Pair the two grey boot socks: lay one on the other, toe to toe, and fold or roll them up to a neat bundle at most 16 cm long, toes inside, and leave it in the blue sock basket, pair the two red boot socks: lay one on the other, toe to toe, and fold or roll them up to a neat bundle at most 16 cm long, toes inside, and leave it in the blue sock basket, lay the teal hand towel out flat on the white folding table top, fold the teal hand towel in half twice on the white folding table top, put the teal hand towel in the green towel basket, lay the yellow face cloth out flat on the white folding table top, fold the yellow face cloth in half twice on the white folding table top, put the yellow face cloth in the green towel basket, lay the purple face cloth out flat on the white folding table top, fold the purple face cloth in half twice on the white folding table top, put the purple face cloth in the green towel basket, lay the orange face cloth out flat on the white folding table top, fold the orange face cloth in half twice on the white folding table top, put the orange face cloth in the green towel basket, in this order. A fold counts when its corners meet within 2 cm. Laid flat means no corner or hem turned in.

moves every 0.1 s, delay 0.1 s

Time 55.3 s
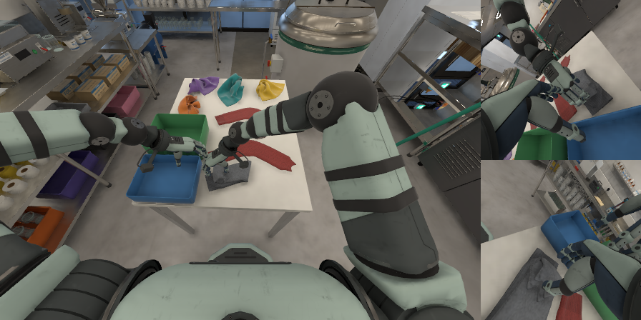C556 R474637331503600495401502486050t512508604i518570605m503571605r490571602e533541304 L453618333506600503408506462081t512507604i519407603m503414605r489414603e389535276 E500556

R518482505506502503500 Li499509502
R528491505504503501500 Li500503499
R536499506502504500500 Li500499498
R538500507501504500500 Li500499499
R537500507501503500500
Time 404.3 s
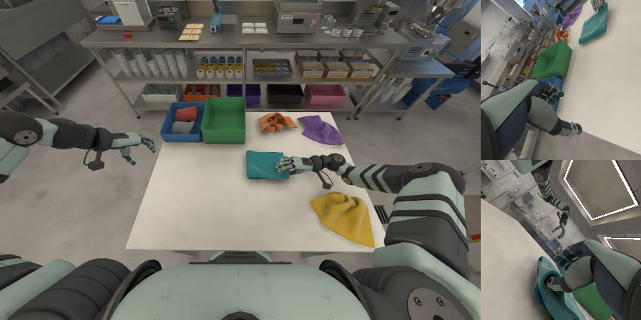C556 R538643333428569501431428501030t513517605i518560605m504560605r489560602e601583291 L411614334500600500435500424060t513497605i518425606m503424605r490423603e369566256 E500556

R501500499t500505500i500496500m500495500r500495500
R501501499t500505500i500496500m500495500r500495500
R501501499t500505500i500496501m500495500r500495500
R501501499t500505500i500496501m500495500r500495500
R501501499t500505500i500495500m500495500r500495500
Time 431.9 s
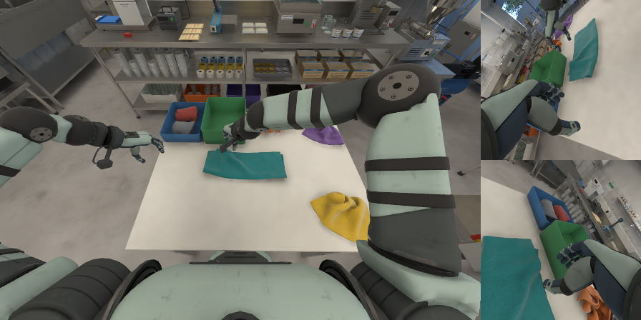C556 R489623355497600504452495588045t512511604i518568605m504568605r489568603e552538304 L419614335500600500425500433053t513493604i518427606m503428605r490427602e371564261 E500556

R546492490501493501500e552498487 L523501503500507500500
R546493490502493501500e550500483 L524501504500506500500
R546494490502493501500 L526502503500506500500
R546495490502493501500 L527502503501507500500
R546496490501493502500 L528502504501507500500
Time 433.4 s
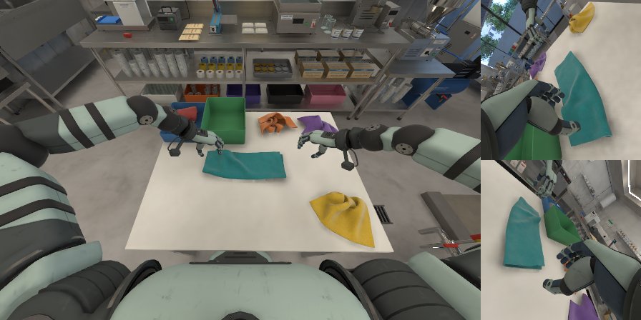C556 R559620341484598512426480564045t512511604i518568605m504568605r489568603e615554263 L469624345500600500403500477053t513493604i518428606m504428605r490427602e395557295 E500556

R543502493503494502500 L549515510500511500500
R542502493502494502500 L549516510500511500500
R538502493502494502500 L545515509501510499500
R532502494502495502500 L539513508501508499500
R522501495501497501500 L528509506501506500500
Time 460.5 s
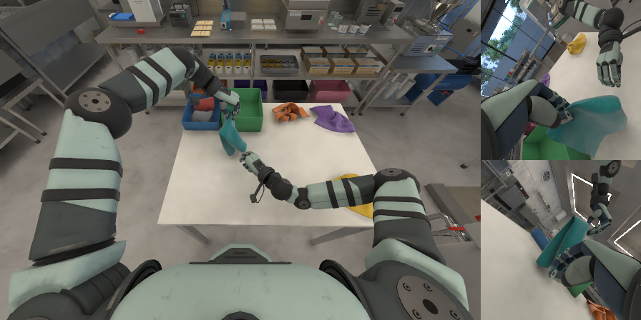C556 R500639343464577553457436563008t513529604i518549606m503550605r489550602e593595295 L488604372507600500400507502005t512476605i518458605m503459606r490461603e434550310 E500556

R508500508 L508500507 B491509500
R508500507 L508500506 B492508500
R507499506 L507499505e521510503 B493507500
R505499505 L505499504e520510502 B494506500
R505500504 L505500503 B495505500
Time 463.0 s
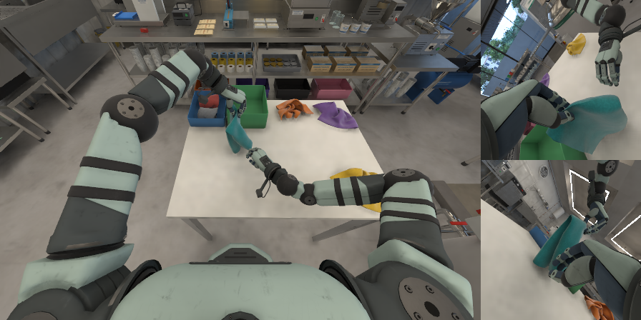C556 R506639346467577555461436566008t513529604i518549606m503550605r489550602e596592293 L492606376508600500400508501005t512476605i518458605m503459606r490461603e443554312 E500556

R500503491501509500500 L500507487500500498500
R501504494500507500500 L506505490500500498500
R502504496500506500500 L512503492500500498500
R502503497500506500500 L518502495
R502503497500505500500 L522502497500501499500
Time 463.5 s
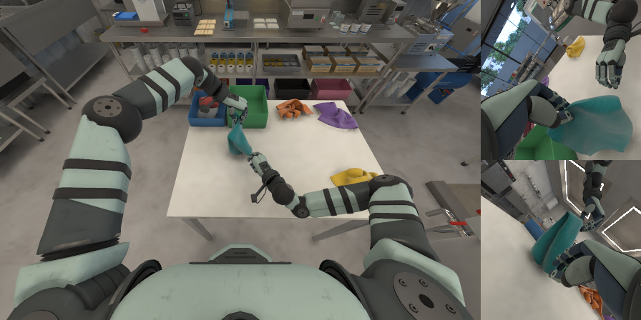C556 R508641343474577559470436570008t513529604i518549606m503550605r489550602e592600293 L496609371512599500401512501005t512476605i518458605m503459606r490461603e435555312 E500556

R502503498500504500500 L523501499500500498500
R502502499500504500500 L523501501
R502501499500503499500 L518500501
L512499500
R500500499501501500500 L505499500
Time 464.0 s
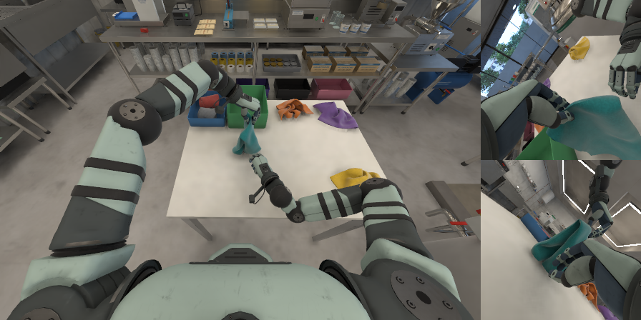C556 R509643343479577560474436572008t513529604i518549606m503550605r489550602e589605293 L507610372514599500401514501005t512476605i518458605m503459606r490461603e444557312 E500556

L501499499
hold
hold
hold
hold
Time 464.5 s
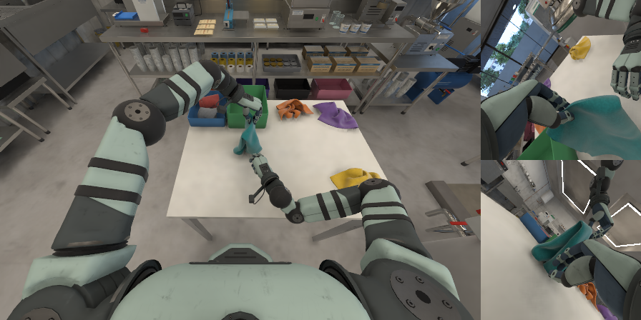C556 R509643343479576561475436572008t513529604i518549606m503550605r489550602e588605293 L508610372514599500401514501005t512476605i518458605m503459606r490461603e446557312 E500556

R498499498 L498499498
L497499498
hold
hold
R499499499
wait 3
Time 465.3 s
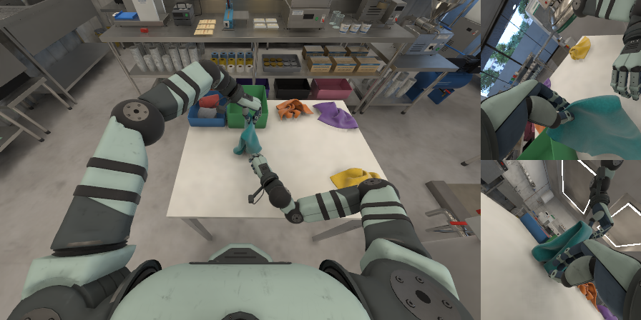C556 R509643343479576561475436572008t513529604i518549606m503550605r489550602e588606293 L507610372514599500401514501005t512476605i518458605m503459607r490461603e445557312 E500556

hold
Rt502501500i500503500
Rt520508498i501520502m500510503r500504502
Rt536523489i503546495m499530505r499522504
Rt539537475i504561481m500562493r497546498
Rt522545465i504550475m500563482r497557486
Rt500539467r498546481
Rt491525478m501519487
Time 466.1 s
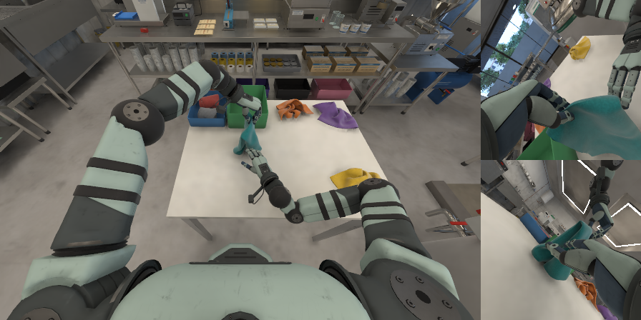C556 R509643343479576561475436572032t557562583i522609593m503605604r487592602e588606293 L507610372514599500401514501005t512476605i518458605m503459606r490461603e445557312 E500556

Rt494509492i500501500m501508493
Rt497499503i500493507m501487508r500499500
Rt495491511i501487511m500439513r502462515
Rt487486514i502481514m501412484r505423498
Rt481484512i502483511m501429455r505423466
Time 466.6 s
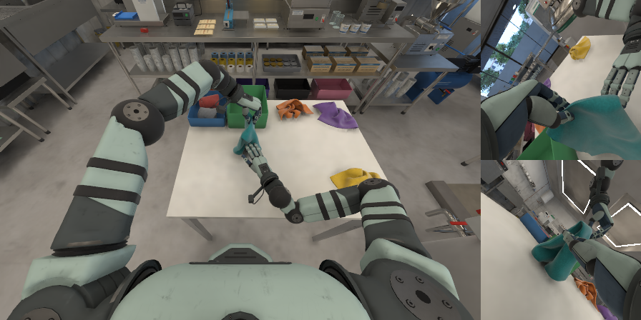C556 R509643343479576561475436572013t548583568i523612590m504605602r486608593e588606293 L507610372514599500401514501005t512476605i518458605m503459606r490461603e445557312 E500556

Rt484487508m501466454r503453448
Rt489495501i500492504
Rt496497500
Rt499498500m500500495
Rt500498500m500501496
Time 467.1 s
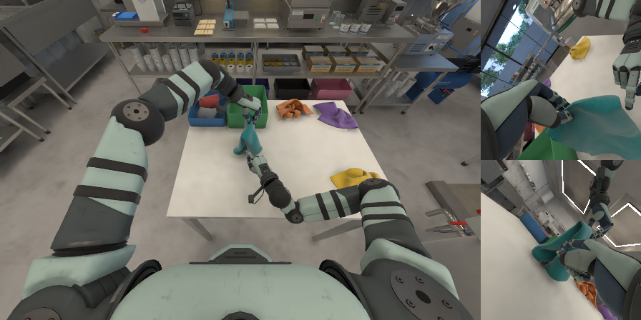C556 R509643343479576561475436572000t527567579i524594602m504533558r491532551e588606293 L507610372514599500401514501005t512476605i518458605m503459607r490461603e445557312 E500556

Ri500499500
hold
R499500498
R498501498
R496503499
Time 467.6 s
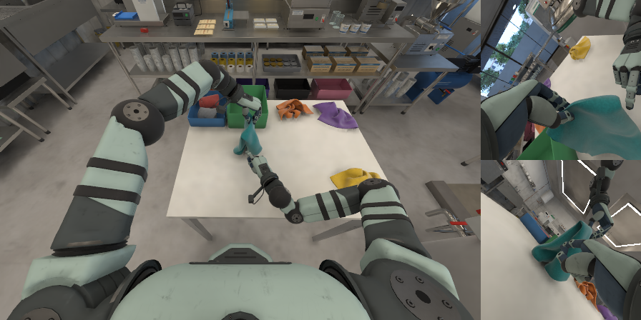C556 R508643343479576561475436572000t527565579i524592602m504534554r491532550e588606293 L507610372514599500401514501005t512476605i518458605m503459607r490461603e445557312 E500556

R494506500500501500500
R492508500500502500500
R491509500500502500500
R492508499
R494506499500501500500
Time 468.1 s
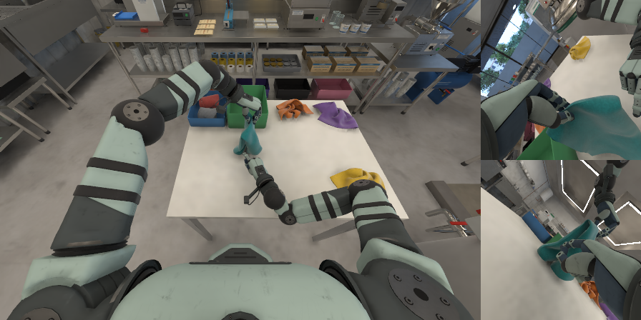C556 R505647344480577561476436573000t527565579i524592602m504534554r491532550e583609294 L507610372514599500401514501005t512476605i518458605m503459607r490461603e445557312 E500556

R496503499
R498501499
hold
hold
R500500500500501500500
R500501503501501500500
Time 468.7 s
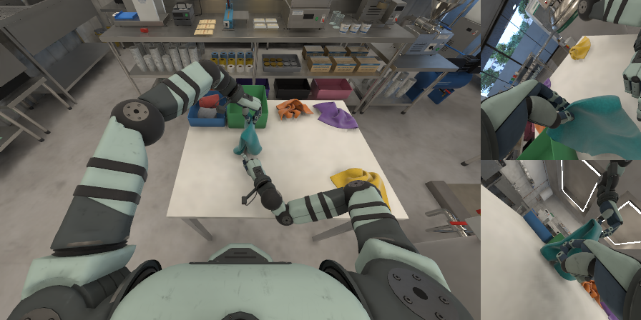C556 R504649344480577561477436573000t527565579i524592602m504534554r491532550e581611294 L507610372514599500401514501005t512476605i518458605m503459607r490461603e445557312 E500556

R500501506501502500500
R501502509501503500500
R502502511502504500500
R502502513502505500500
R502502514502505500500
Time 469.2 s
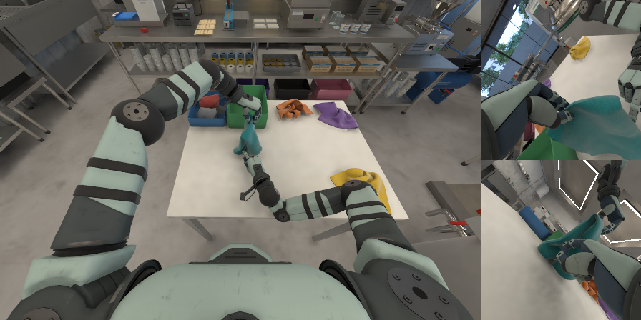C556 R505650349484575564481434573000t527565579i524592602m504534554r491532550e579612295 L507610372514599500401514501005t512476605i518458605m503459607r490461603e445557312 E500556

R502501515502504500500
R499501501500500500500
hold
L500502504
hold
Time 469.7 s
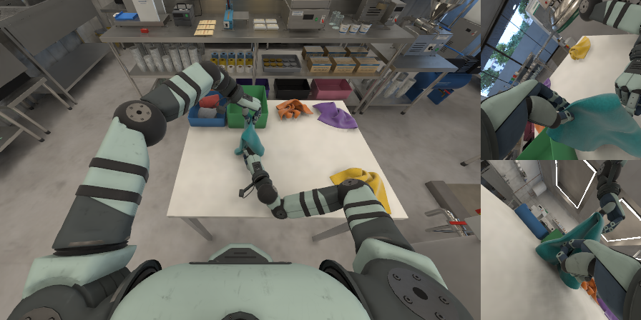C556 R505650352484575565483433573000t527565579i524592602m504534554r491532550e577612296 L507610373514599500401514501005t512476605i518458605m503459607r490461603e446558313 E500556

L499498499
R499499500500500500500
R499496500
R499493500
R500490499
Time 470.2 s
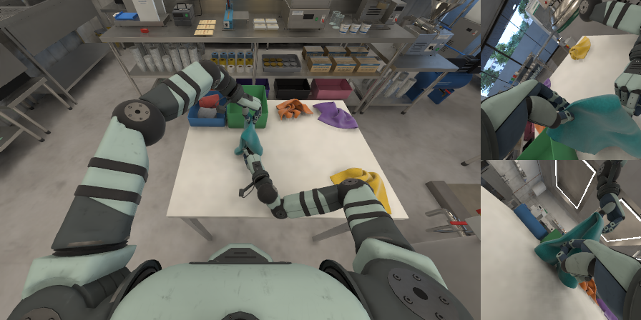C556 R505648352484574565483433572000t527565579i524592602m504534554r491532550e577611296 L507610373514599500401514501005t512476605i518458605m503459607r490461603e445558313 E500556

R500492497
hold
hold
hold
hold
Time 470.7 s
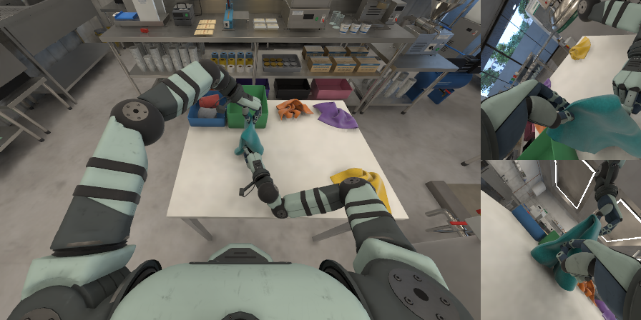C556 R505646352485574565483433572000t527565579i524592602m504534554r491532550e578610296 L507609372514599500401514501005t512476605i518458605m503459607r490461603e445557312 E500556

hold
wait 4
R500498500499500500500
R501496501498499499500
R501493504496498498500
R503492506494499498500
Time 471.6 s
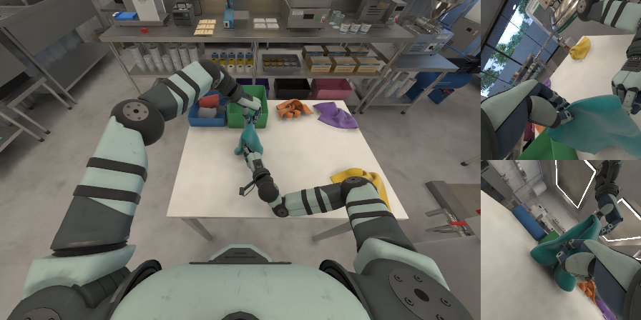C556 R505646352484575564483434573000t527565579i524592602m504534554r491532550e579609297 L507610372514599500401514501005t512476605i518458605m503459607r490461603e445557312 E500556

R504493509495500499500
R504497511496500499500
R504499514
R504499516
R504500514499500500500
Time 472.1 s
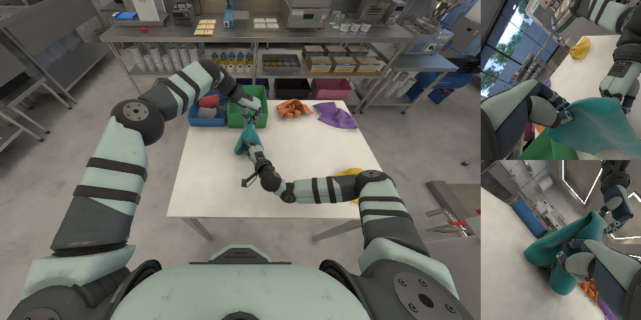C556 R508644358486580558481440578000t527565579i524592602m504534554r491532550e585601297 L507610372514599500401514501005t512476605i518458605m503459607r490461603e445557312 E500556

R506500512499501500500
R509499508e506500496
R511499505e509500494
R513499504
R514499505501500500500
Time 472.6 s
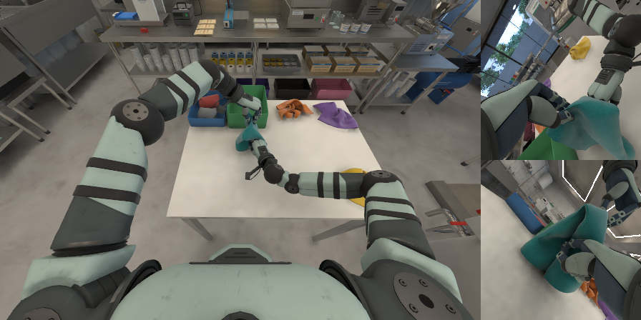C556 R512644364487581557482441579000t527565579i524592602m504534554r491532550e588600296 L507610372514599500401514501005t512476605i518458605m503459606r490461603e445557312 E500556

R515499505
R515499505501500500500
R515499505
R514499503501499500500
R514498502
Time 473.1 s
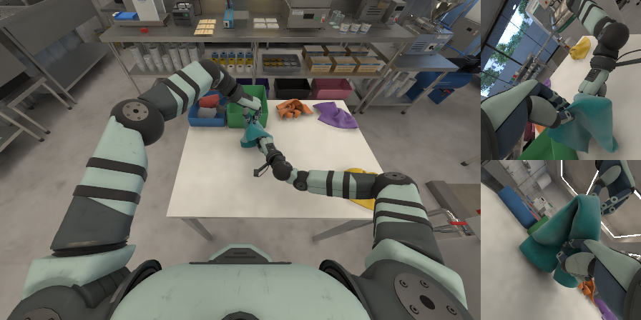C556 R520643367486580558482440578000t527565579i524592602m504534554r491532550e593597293 L507609372514599500401514501005t512476605i518458605m503459606r490461603e445557312 E500556

R515497501
R515497500501500500500
R515497499501499500500e510498491
R513497498
R512497498
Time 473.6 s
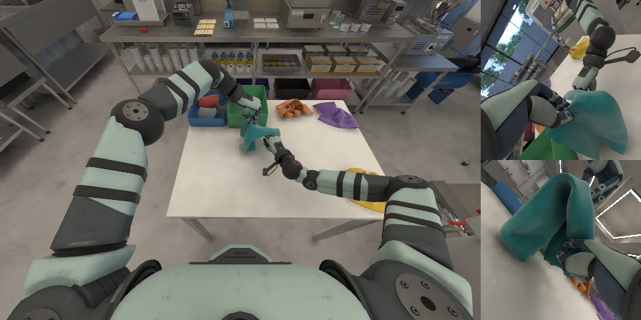C556 R528642368485579559481439577000t527565579i524592602m504534554r491532550e598595289 L507610372514599500401514501005t512476605i518458605m503459606r490461603e445557312 E500556

R508497498
R504498499
R502499499
hold
hold
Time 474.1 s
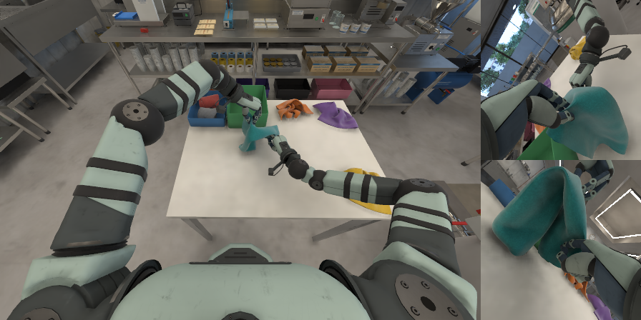C556 R532642368485579559481439577000t527565579i524592602m504534554r491532550e601594286 L507610372514599500401514501005t512476605i518458605m503459606r490461603e445557312 E500556

hold
hold
hold
hold
hold
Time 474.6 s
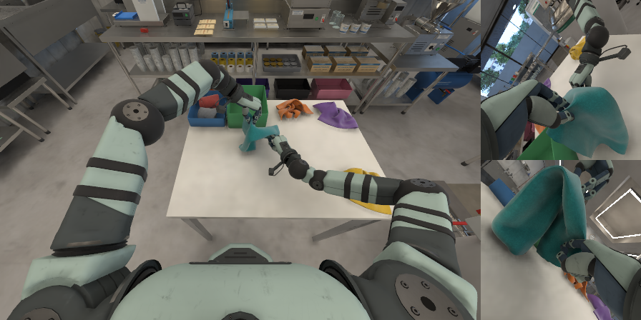C556 R532642368485579559481439577000t527565579i524592602m504534554r491532550e601594286 L507610372514599500401514501005t512476605i518458605m503459606r490461603e445557312 E500556

hold
hold
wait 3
R501498499 L500499498
R504497498501499500500 L502500497
R509495498 L505501496
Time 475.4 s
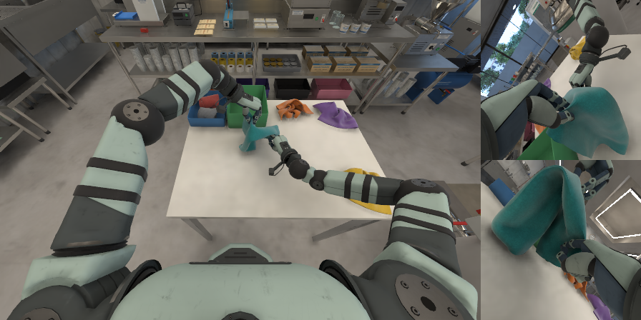C556 R533641368485579559480439577000t527565579i524592602m504534554r491532550e602593286 L508610372514599500401514501005t512476605i518458605m503459606r490461603e445557312 E500556

R513493498 L509502495
R517492497500499500500 L511502494
R519492497500498501500 L513503494500500501500
R521492497 L513505493
R522493497500499500500 L514506493
